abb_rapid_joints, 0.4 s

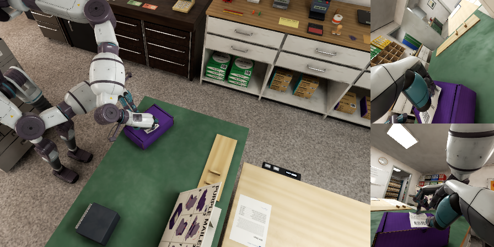R joints 46 1 -68 82 -60 -107 105, 703 85 952, 75 -35 -56, 28 -60 75, 33, tips 21 31 153, 30 84 155, 5 85 155. L joints 97 11 -116 77 42 -90 98, 805 43 924, 5 42 -91, -89 -39 -23, 0, tips 29 -54 100, 25 -63 154, 8 -54 93. Torso joints 548. Base. Camera 1176 -538 1879, -19 56 -81, 94 35 3
T_ROB_R: MoveAbsJ [46.3,0.7,-68.5,81.9,-59.7,-107.1,105.4], vmax, fine, tool0;
T_ROB_R: g_MoveTo 32.5;
T_ROB_R: Set_thumb [21.3,31.4,153.5];
T_ROB_R: Set_index [30.1,84.3,154.9];
T_ROB_R: Set_middle [5.4,84.5,154.8];
T_ROB_L: MoveAbsJ [96.9,11.0,-115.6,77.0,42.4,-89.6,97.7], vmax, fine, tool0;
T_ROB_L: g_MoveTo 0.0;
T_ROB_L: Set_thumb [29.5,-54.5,99.9];
T_ROB_L: Set_index [25.3,-62.6,154.5];
T_ROB_L: Set_middle [8.2,-54.2,93.0];
Set_torso [547.7];
Set_base [0.0,0.0,0.0];

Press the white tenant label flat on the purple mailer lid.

T_ROB_R: MoveAbsJ [43.2,6.9,-66.3,93.2,-58.2,-100.2,96.5], vmax, fine, tool0;
T_ROB_R: g_MoveTo 32.9;
T_ROB_R: Set_thumb [21.1,31.5,153.5];
T_ROB_R: Set_index [30.2,84.2,154.9];
T_ROB_R: Set_middle [5.4,84.4,154.8];
T_ROB_L: MoveAbsJ [95.4,10.4,-113.9,74.2,44.4,-91.2,100.6], vmax, fine, tool0;
T_ROB_L: Set_thumb [29.5,-54.7,100.0];
T_ROB_L: Set_index [26.4,-56.1,152.2];
T_ROB_L: Set_middle [8.2,-54.6,93.2];
Set_torso [546.2];
Set_base [0.1,0.1,0.0];
